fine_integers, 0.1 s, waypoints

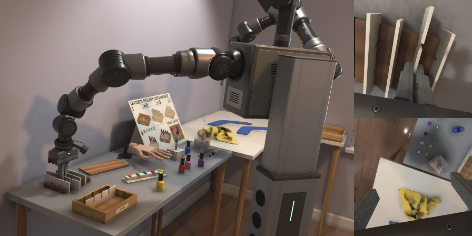R 515 -82 387, 0 0 -100, 26 97 0, 110. L 201 786 35, 0 1 -100, -67 74 0, 3. Base. Camera -1186 908 628, 90 -37 -23, -35 -93 10
51545,-8205,38701,-4073,-31111,-55,11000,20095,78568,3501,-11261,29296,81,349,0,0,0

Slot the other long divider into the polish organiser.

51501,-8286,38705,-4074,-31112,-56,11000,20109,78576,3697,-11270,29357,-79,40,0,0,-1
